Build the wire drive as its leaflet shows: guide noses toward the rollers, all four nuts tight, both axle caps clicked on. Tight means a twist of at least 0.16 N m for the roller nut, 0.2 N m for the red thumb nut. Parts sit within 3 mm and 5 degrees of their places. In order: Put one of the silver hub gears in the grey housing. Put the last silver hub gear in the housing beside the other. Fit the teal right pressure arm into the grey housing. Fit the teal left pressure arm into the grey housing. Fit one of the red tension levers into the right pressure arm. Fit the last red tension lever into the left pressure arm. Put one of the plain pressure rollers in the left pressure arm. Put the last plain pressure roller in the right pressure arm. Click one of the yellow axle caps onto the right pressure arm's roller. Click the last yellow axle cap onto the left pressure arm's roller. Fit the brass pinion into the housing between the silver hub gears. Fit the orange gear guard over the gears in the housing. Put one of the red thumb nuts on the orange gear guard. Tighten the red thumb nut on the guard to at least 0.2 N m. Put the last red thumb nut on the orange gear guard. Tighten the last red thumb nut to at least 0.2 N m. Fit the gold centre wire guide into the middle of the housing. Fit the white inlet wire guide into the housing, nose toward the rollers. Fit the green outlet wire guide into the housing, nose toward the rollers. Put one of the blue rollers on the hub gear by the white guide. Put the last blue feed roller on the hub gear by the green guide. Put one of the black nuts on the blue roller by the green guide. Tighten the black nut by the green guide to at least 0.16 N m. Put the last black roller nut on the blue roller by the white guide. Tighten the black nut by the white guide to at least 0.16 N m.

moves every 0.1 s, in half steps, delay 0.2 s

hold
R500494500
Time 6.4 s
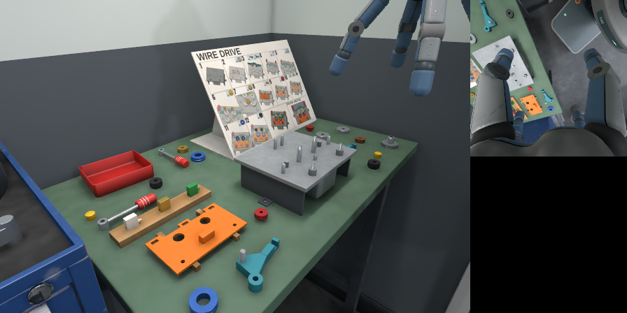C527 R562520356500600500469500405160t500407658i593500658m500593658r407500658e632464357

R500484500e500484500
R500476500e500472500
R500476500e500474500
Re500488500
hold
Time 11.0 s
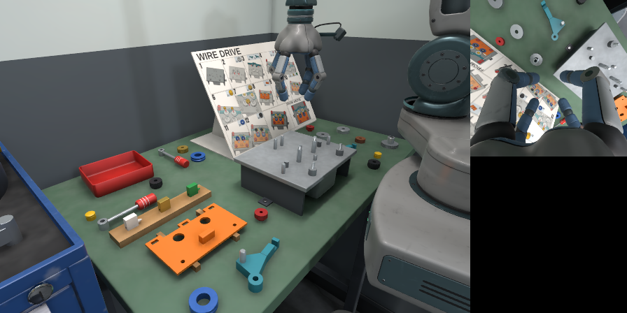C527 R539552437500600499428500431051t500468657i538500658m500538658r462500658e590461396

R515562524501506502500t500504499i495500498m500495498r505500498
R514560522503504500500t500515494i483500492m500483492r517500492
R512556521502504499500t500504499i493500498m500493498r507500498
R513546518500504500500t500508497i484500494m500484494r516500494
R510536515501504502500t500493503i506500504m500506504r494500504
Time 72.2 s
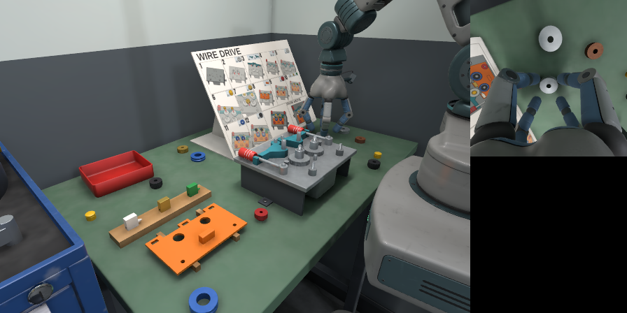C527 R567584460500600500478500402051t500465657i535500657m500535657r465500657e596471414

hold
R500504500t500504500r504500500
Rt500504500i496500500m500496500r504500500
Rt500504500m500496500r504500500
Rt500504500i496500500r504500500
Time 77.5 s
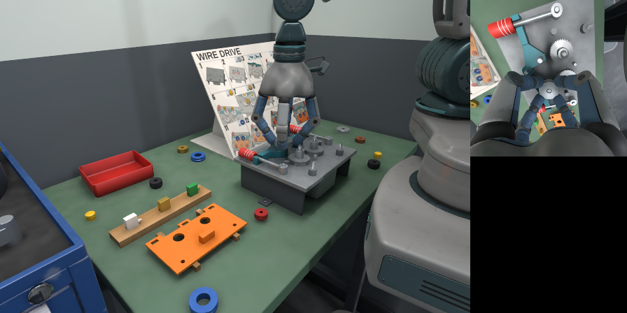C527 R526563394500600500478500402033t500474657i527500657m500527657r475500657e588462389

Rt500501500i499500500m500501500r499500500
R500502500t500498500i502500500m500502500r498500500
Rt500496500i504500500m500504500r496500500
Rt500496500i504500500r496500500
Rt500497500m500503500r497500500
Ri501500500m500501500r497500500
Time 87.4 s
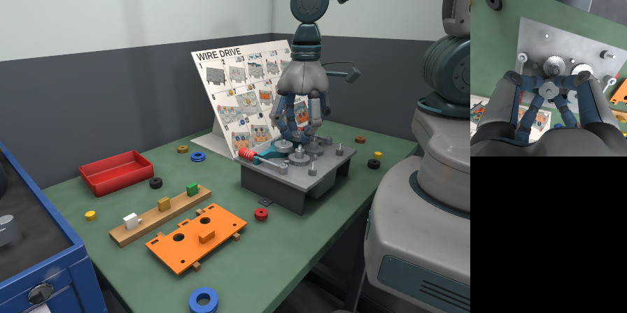C527 R536565405500600500405500469034t500473656i527500657m500527657r474500657e595461390

Rt500496500i504500500m500504500r496500500
hold
Rt500499500
hold
R500498500
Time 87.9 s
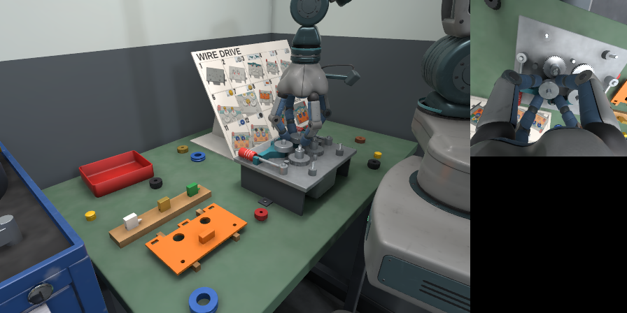C527 R536565405500600500405500469043t500469657i532500657m500531657r470500657e595461390

R500486500
R500470500t500504500i495500500m500496500r503500500
R503456500
R507452502
R525470508t500504500i495500500m500496500r503500500
R545494517m500496500r503500500
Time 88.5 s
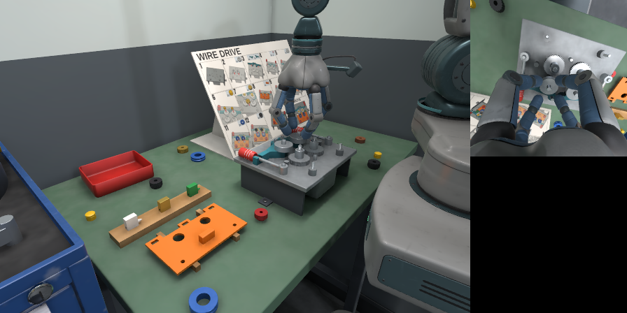C527 R537559405500600500405500469036t500473657i528500657m500528657r472500657e600460389

R573514528r503500500
R589524535t500502499i496500498m500496499r503500499
R600528538t500500501i499500500m500499500r502500500
R603528539t500503499i494500498m500495498r504500498
R603530539t500506498i489500496m500490496r510500496
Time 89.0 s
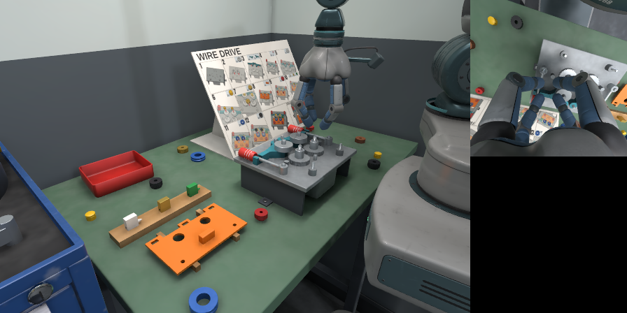C527 R553560411500600500405500469028t500477657i523500657m500523657r476500656e612460385

R600534538t500501500i499500500m500499500r501500500
R597538538t500497501i505500502m500504502r497500502
R595544535t500496502e519502495
R590546532e514506504
R580544527
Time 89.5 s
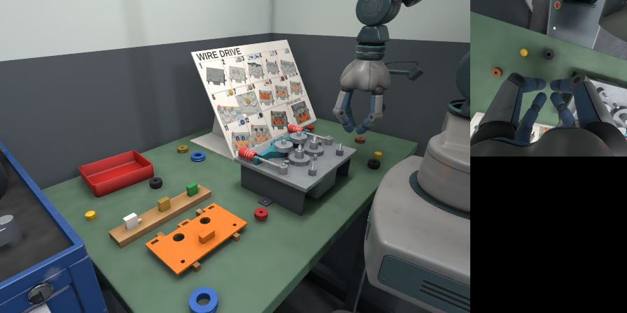C527 R577567420500600499405500469022t500479657i519500656m500519656r480500655e619460380

R553534523
R534524516
R518510506
hold
R500500500
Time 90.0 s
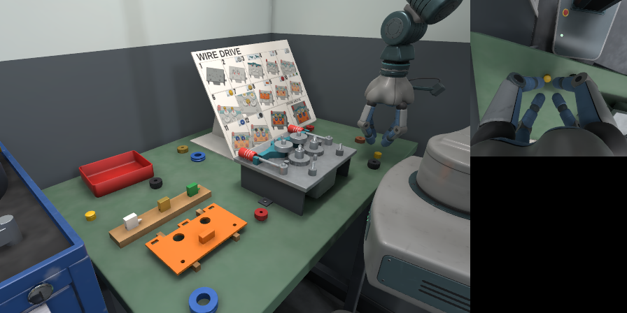C527 R594577427500600499405500469028t500476658i523500657m500523657r477500657e620461383

R500500500
hold
hold
R500512500
R502526499e496508514
R502534496e491512518
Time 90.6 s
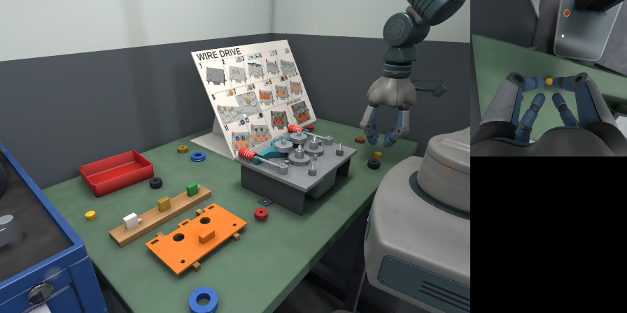C527 R595578427500600500405500469028t500476658i523500657m500523657r477500657e620462383

R502534496e488510520
R500530500e491508521
R500526500t500505500i495500500m500496500r504500501
hold
R500504500t500505500m500495500r504500500
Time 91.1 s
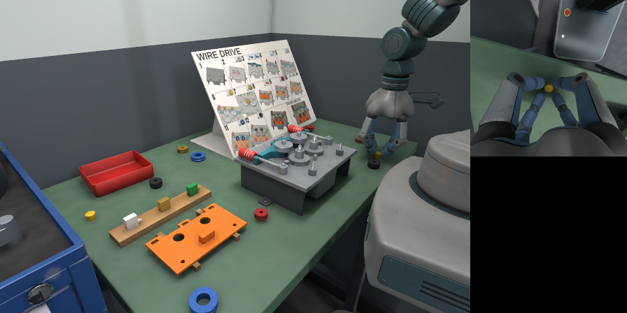C527 R595586427500600500405500469028t500476658i523500657m500523657r477500657e617464388

Rt500506500i495500500m500495500r506500500
R500500500t500505500i495500500m500495500r506500500
Rt500506500i495500500m500495500
Rt500503498i496500498m500496498r504500498
Rt500507495i490500494m500489494r511500493
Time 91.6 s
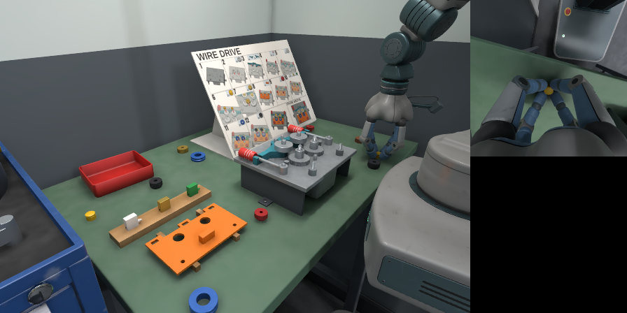C527 R595587427500600500405500469015t500484658i517500658m500518658r483500658e617464389

Rt500512493i483500490m500482490r517500490
Rt500512493i483500490m500482489r518500489
R500492500m500482490r517500490
R500478500
R492464496500502500500
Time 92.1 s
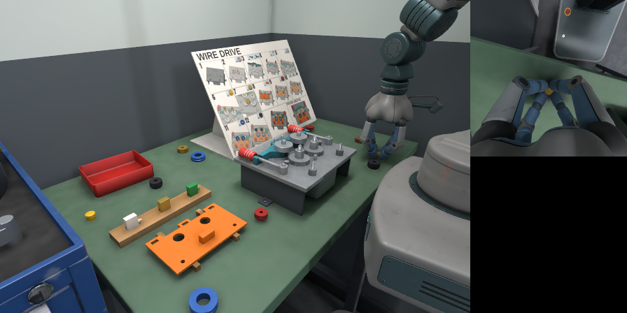C527 R595587427500600500405500469012t500485657i515500657m500516657r484500657e617464389

R475456492500504500500
R452452483500506500500
R428446474500508500500
R413442468500512500500
R405442465498512501500
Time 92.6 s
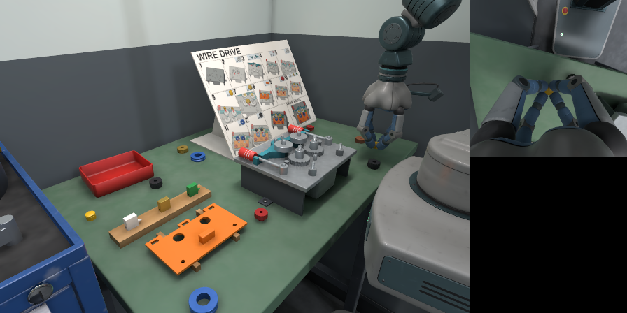C527 R590578425500600500404500472012t500485657i515500657m500516657r484500657e619462383

R401446463498512501500
R398448463497512500500
R397454461499512498500
R394464461500514500500
R394474461498514501500e442506518
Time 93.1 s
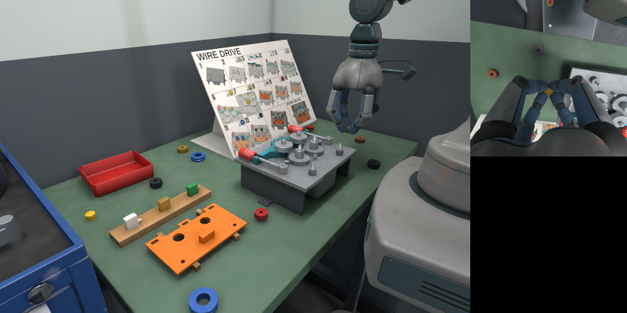C527 R566564416500600500402500482012t500485657i515500657m500516657r484500657e617461381

R398484463498512501500
R418494467498510501500
R441500479498506501500
R468500490498504501500
R489498496
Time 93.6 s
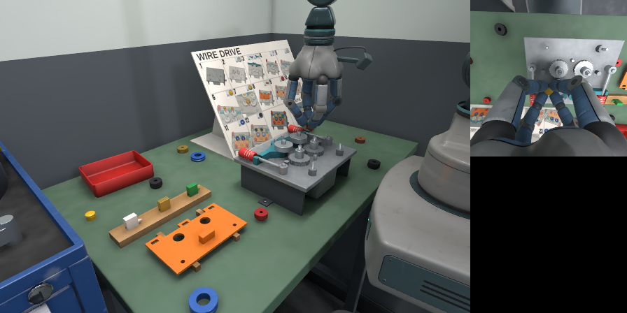C527 R541557406501600500400501494012t500485657i515500657m500516657r484500657e603462386

R497500500
hold
R500500500
Rt500510495m500482490
hold
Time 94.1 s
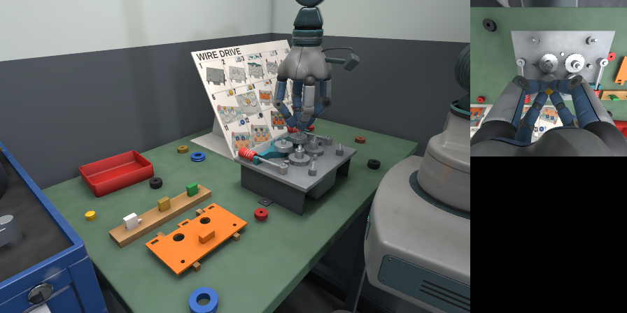C527 R536557405500600500400500495012t500485657i515500657m500516657r484500657e599462387

hold
R500504500
R500508500
R500510500
R500508500
R500508500
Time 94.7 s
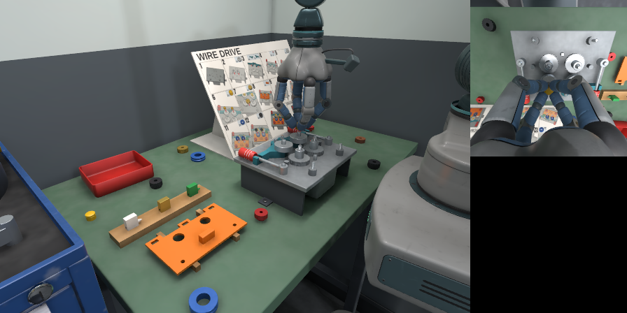C527 R537558405500600499400500495012t500485657i515500657m500516657r484500657e599462387

R500510500
R500512500
R500510500
R500506500
hold
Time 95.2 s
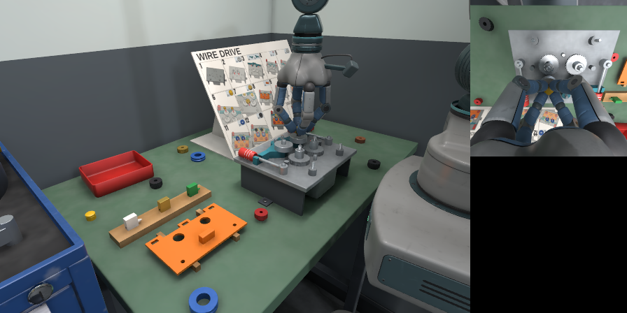C527 R537561405500600499400500495012t500485657i515500657m500516657r484500657e598463387

hold
hold
R500502500t500517491i473501483m500471481r527501483
R500506500t500525484i462500471m500461469r538500472
R500510500t500526483i462500470m500460468r538500470
R500512500
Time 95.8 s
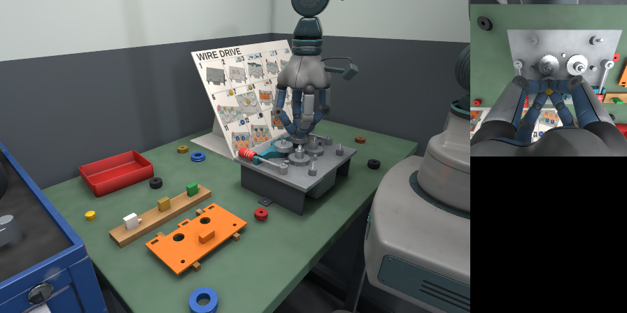C527 R537562405500600500400500495011t500485657i515500657m500516657r485500657e598463387

R500514500
R500516500
hold
Rt500526482m500462470r538500470
hold
hold
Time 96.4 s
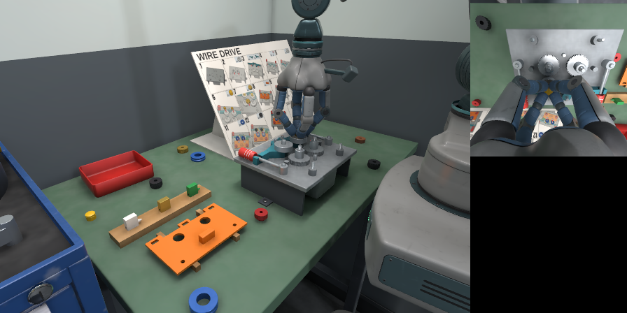C527 R537562405500600500400500496010t500486656i515500656m500515656r485500656e597463387

R500508500t500522487i468500477m500468477r532500477
R500500500t500518489i473500482m500473482r527500482
R500496500t500516491i477500485m500476485r524500485
R500492500t500514493i479500488m500479488r521500488
R500490500t500513494i481500489m500480489r519500489
R500490500t500512494i482500490m500482490r518500490
Rt500512494i484500491m500483491r517500491
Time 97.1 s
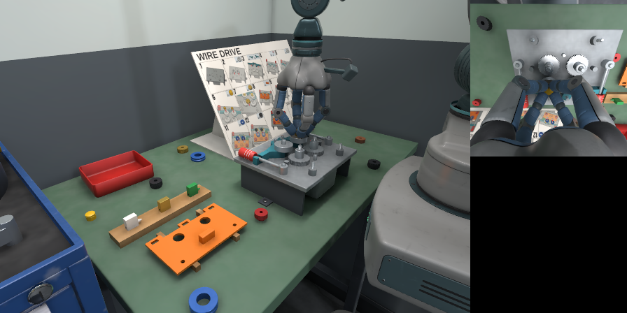C527 R537561405500600500400500495012t500485657i515500657m500516657r485500657e598463387

Rt500511494m500484491
Ri485500492r516500491
Rt500511495m500484492
Rt500510495i486500493m500485492r515500492
R502500499
R502506499
R499508498
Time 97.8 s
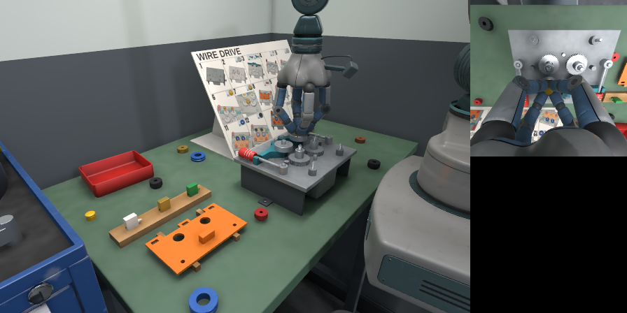C527 R537561405500600499400500495012t500485657i516500657m500516657r484500657e598463387

R499506498
R500504500t500505497i493500496m500492496r508500496
Rt500501500i499500500m500501500r499500500
Rt500498500i502500500m500502500r498500500
Rt500496500i504500500m500504500r496500500
hold
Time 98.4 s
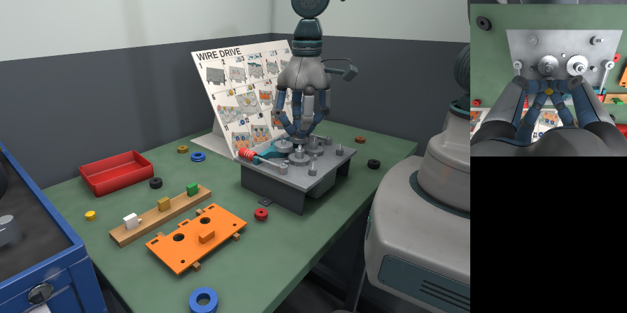C527 R537562405500600500400500495015t500484657i517500657m500518657r483500657e597463387

hold
Rt500498500
R500498500t500498500i501500500r499500500
R499486498r499500500
R493472498t500497500i503500500m500503500r497500500
R475464489
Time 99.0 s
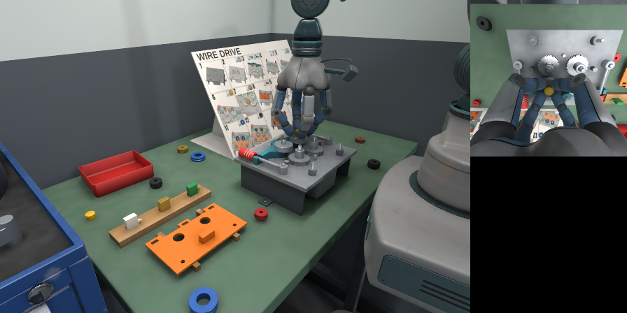C527 R536561405500600500400500495023t500479657i521500657m500521657r479500657e598463387

R452464480
R423470468
R403480462
R393498457
R393514457e405528502
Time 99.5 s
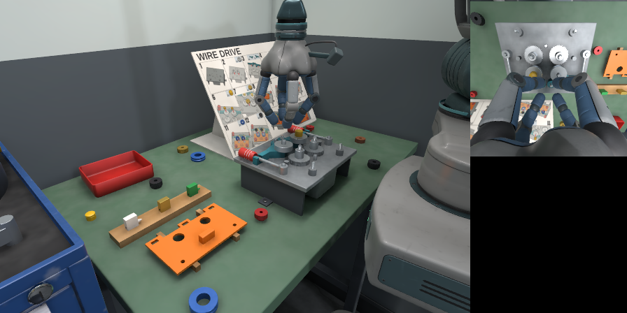C527 R522553399500600500400500495028t500477657i523500657m500524657r477500657e589464389

R395520455e401534497
R395522455e404536495
R392524455
R393524457
R393522457
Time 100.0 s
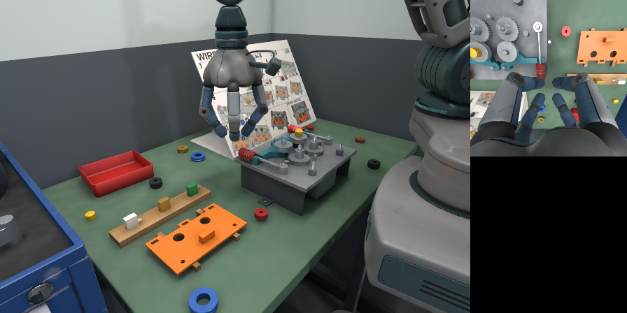C527 R497557389501600499400501496028t500477657i523500657m500524657r477500657e568470389

R393524457
R393526457
R393528457
R394530458
R396534457503500503500e406558466
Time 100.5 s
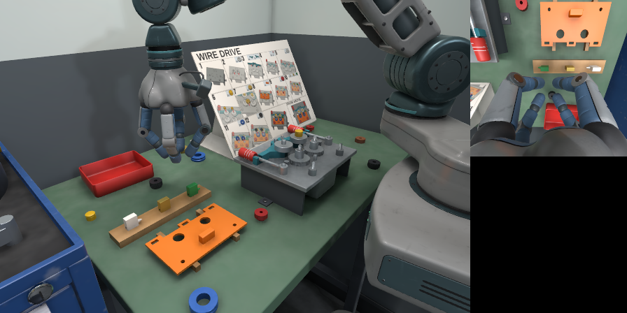C527 R466564377501600499400501496028t500477657i523500657m500524657r477500657e536483384

R397538458
R397540458
R403540462
R412536464500500503500
R435526476
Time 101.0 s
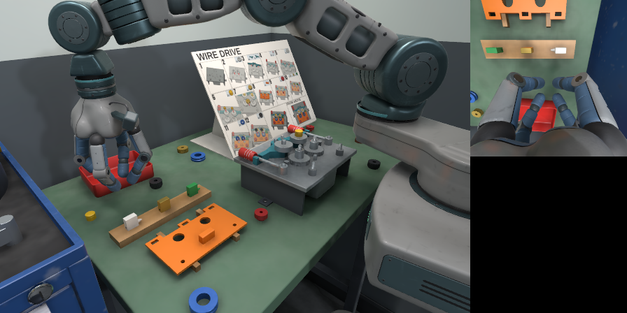C527 R442573367501600500400501495028t500477657i523500657m500524657r477500657e515495377

R457516486
R481508495
R493502498
hold
hold
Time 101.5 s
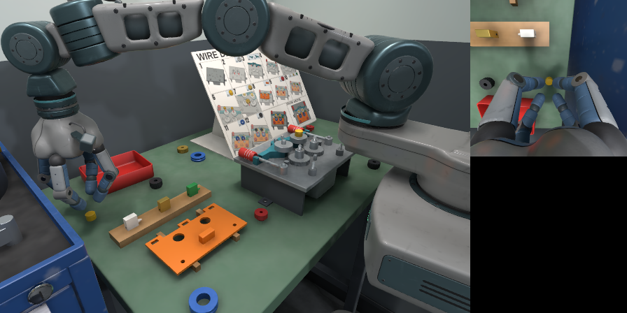C527 R430578362500600500400500496028t500477657i523500657m500524657r477500657e501505370

hold
R498512501
R498526501
R499534498
R499534498
R500530500
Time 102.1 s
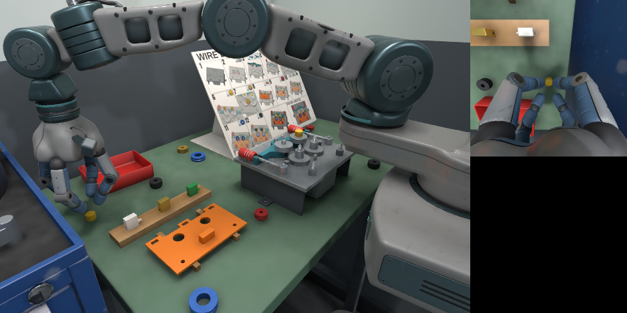C527 R430581362500600500400500496028t500477657i523500657m500524657r477500657e501506370

R500526500t500504500i496500500m500496500r504500500e498518501
R500514500
Rt500504500i496500500m500496500r504500500
Rt500504500i496500500m500495500r504500500
Rt500504500i496500500r504500500
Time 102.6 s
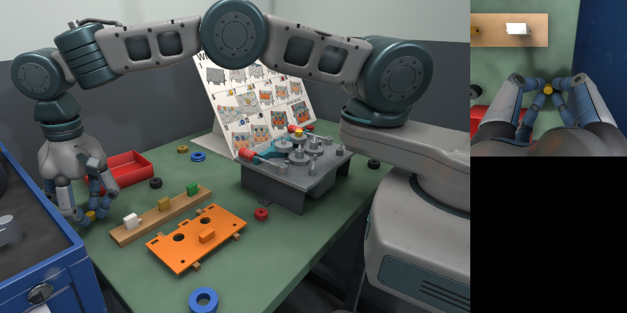C527 R430587362500600500400500495022t500480657i520500657m500521657r480500657e500510370

Rt500504500i496500500m500495500r504500500
Rt500499500i498500500m500500501r502500500
Rt500503498i494500497m500493497r506500497
Rt500508496i487500493m500487493r513500493
Rt500512494i482500490m500482489r518500490
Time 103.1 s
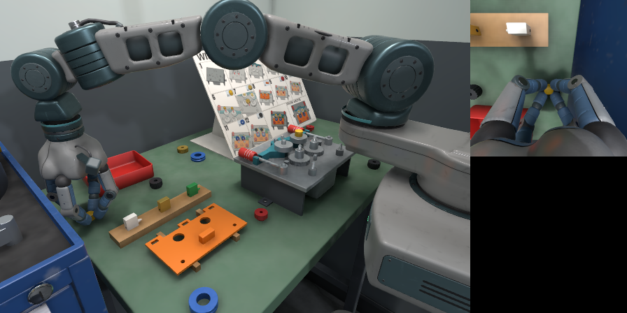C527 R430587362500600500400500495016t500483657i517500658m500518658r483500658e500509370

Rm500483490
Rt500510495i484500491
Rm500484491r516500491
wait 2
R502484499
R503468500
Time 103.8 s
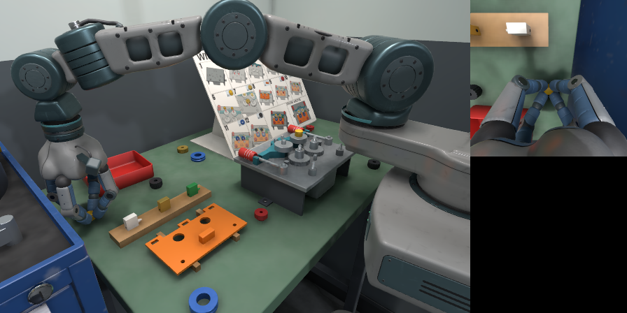C527 R430587362500600500400500495012t500484656i516500657m500516657r484500657e500510370

R518462506
R537462513
R563460522
R587458529
R602458534
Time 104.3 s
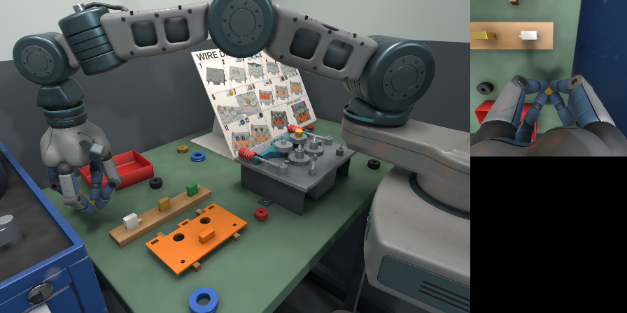C527 R433581363500600500400500495012t500484656i516500657m500516657r484500657e504504372

R606458536e599444537
R606460536
R609462536
R611462535
R609464536
